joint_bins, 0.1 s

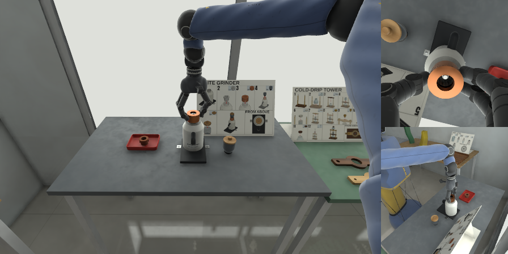R joints 120 33 -115 91 -82 24 56, 832 -233 189, 0 0 -100, 3 100 0, 48, tips 0 -36 176, 15 34 177, -15 35 178. Torso joints 507. Base. Camera 143 -30 584, 81 -22 -54, -27 -96 0

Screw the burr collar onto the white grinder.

126 129 132 128 126 126 163 56 128 128 128 128 128 128 128 128 128 128 128 128 128
